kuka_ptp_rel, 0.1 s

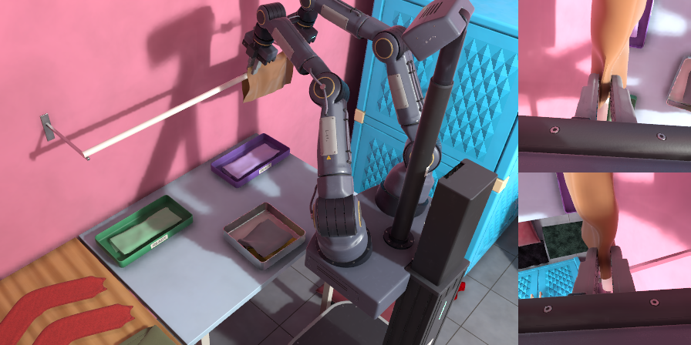R joints -25 37 -28 49 -4 78 -91, 631 -210 502, 35 0 -94, 94 3 35, 13. L joints -49 64 -78 31 -138 -91 101, 625 -16 503, 35 0 -94, -94 -3 -35, 12. Torso joints 591. Base. Camera -489 1031 1351, 55 -53 -65, -69 -73 2

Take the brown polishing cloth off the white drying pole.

R: PTP_REL {A1 -0.07, A2 -0.01, A3 0.03, A4 -0.10, A5 0.02, A6 0.05, A7 0.12}
R: GRIP(6.6)
L: PTP_REL {A1 0.02, A2 -0.19, A3 0.10, A4 0.11, A5 0.13, A6 -0.02, A7 -0.06}
L: GRIP(5.8)
